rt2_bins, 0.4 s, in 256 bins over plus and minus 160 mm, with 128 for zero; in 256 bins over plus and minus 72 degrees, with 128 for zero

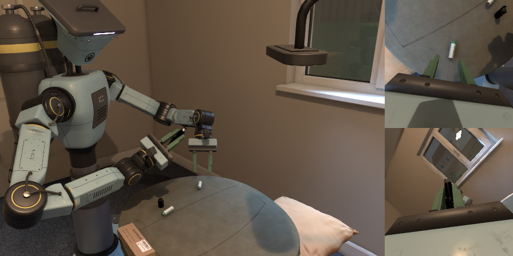R 432 -144 248, 68 63 37, 70 -42 -58, 17. L 497 -13 56, 1 -50 -86, -100 -1 0, 46. Camera 609 -1131 610, -12 94 -32, 99 12 -3

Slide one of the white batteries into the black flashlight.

0 127 128 128 128 128 128 254 127 126 126 128 128 128 176
